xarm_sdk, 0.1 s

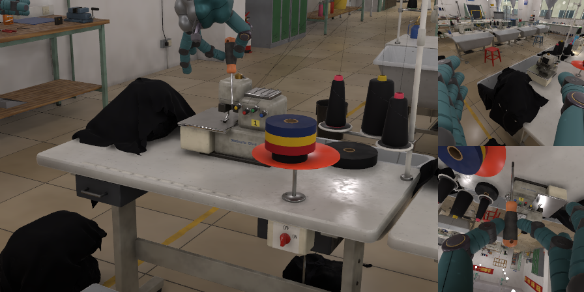R 550 -844 418, 64 -7 -77, -14 97 -20, 24, tips 0 -28 231, 37 124 233, 0 25 233, -37 124 232. L 667 59 485, 69 -71 -12, -71 -70 3, 202, tips 0 120 232, 37 -117 234, 0 -117 234, -37 -117 234. Camera -1011 -1703 735, 82 47 -32, 50 -87 1
right.set_servo_cartesian([549.9, -843.8, 417.5, -165.1, 37.4, -162.5])
right.set_gripper_position(102)
right.move_thumb(0.0, -27.9, 230.6)
right.move_index(36.8, 124.3, 232.5)
right.move_middle(0.0, 24.6, 233.1)
right.move_ring(-36.8, 124.0, 232.2)
left.set_servo_cartesian([667.0, 58.8, 484.8, 165.7, -82.7, -31.2])
left.set_gripper_position(850)
left.move_thumb(0.0, 119.6, 231.8)
left.move_index(36.8, -116.9, 234.5)
left.move_middle(0.0, -116.9, 234.5)
left.move_ring(-36.8, -116.9, 234.5)

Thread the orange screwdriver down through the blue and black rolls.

right.set_servo_cartesian([544.7, -902.3, 427.0, -165.8, 43.6, -168.0])
right.set_gripper_position(40)
right.move_thumb(0.0, -13.2, 225.4)
right.move_index(36.9, 124.2, 232.6)
right.move_middle(0.0, 1.5, 223.9)
right.move_ring(-36.9, 124.2, 232.6)
left.set_servo_cartesian([667.3, 59.1, 484.9, 165.6, -82.9, -31.2])
